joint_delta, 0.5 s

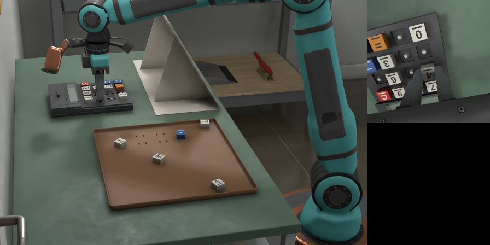R joints 20 10 96 0 74 -22, 712 -237 58, 0 0 -100, -4 100 0, 22. Base. Camera 821 1364 791, -19 -86 -46, -98 21 2

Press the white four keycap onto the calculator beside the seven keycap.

R500505515500480500478
